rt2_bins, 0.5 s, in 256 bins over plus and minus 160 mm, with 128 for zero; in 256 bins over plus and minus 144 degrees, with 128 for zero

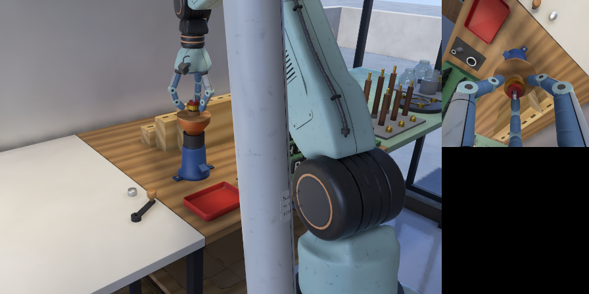R 516 -130 210, 0 -1 -100, 99 16 0, 45, tips 0 -30 147, 27 16 146, -26 15 146. Base. Camera -306 468 552, 69 -59 -42, -64 -77 3

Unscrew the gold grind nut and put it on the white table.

0 128 128 128 128 128 71 174 128 128 128 128 128 128 128 128 128 128 128 128
